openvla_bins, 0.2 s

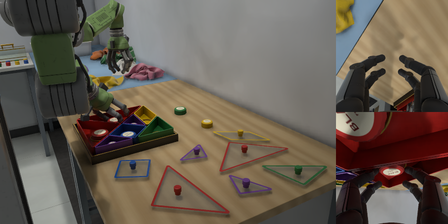R -186 14 1091, 40 49 77, -83 -16 53, 56, tips 18 -35 147, 18 36 147, -18 33 146, -18 -33 146. L -214 -192 1374, 5 93 36, 91 10 -39, 30, tips 18 23 146, 18 -23 146, -18 -23 147, -18 23 147. Base. Camera 444, -5 -93 -36

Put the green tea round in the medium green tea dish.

127 118 124 128 128 128 111 128 128 128 128 128 128 128 129 129 128 128 128 128 128 128 128 128 128 61 128 128 128 128 128 128 128 128 128 128 128 128 128 128 128
